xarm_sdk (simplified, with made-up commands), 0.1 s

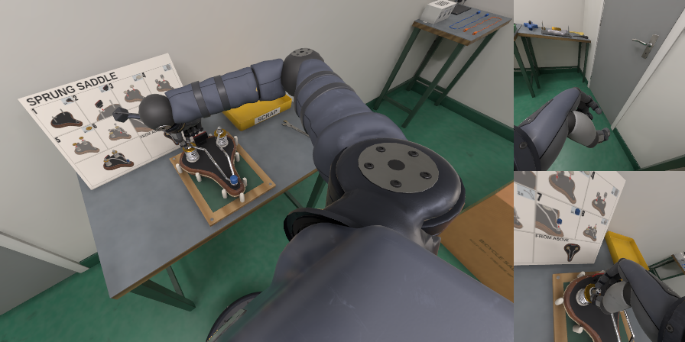R 565 -281 929, 0 1 -100, 60 -80 0, 4, tips 16 33 124, 16 61 126, 7 44 71, -10 40 63, -22 41 57. L 535 303 931, 68 -31 -67, -41 -91 0, 19, tips 15 -23 125, 15 -70 125, 7 -44 74, -10 -41 66, -21 -39 60. Base. Head -50 53. Camera 97 -56 1418, 38 -46 -80, -77 -64 0
right.set_servo_cartesian([565.5, -280.8, 928.6, -179.8, -0.4, 36.8])
right.set_gripper_position(35)
right.move_thumb(16.0, 33.3, 124.3)
right.move_index(16.0, 60.8, 125.9)
right.move_middle(6.6, 43.8, 71.4)
right.move_ring(-9.5, 40.0, 62.7)
right.move_little(-21.8, 41.0, 57.1)
left.set_servo_cartesian([535.4, 302.8, 931.0, 180.0, -48.2, -24.4])
left.set_gripper_position(167)
left.move_thumb(14.8, -23.1, 124.5)
left.move_index(14.9, -70.2, 125.3)
left.move_middle(6.7, -43.7, 74.2)
left.move_ring(-9.6, -40.7, 66.0)
left.move_little(-20.9, -38.9, 59.8)
base.move(0.0, 0.0, 0.0)
head.move(-50.0, 53.5)

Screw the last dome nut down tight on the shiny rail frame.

right.set_servo_cartesian([565.5, -280.7, 928.7, -179.8, -0.4, 36.8])
right.set_gripper_position(72)
right.move_thumb(11.4, 30.7, 124.3)
right.move_index(20.5, 62.2, 126.0)
right.move_middle(6.6, 43.7, 70.9)
right.move_little(-21.5, 41.0, 56.8)
left.set_servo_cartesian([535.4, 302.9, 930.9, 179.9, -48.2, -24.4])
left.set_gripper_position(172)
left.move_thumb(15.0, -23.9, 124.5)
left.move_index(14.3, -70.2, 125.2)
left.move_middle(6.6, -43.7, 74.0)
left.move_little(-20.7, -38.8, 59.8)
head.move(-49.9, 53.5)
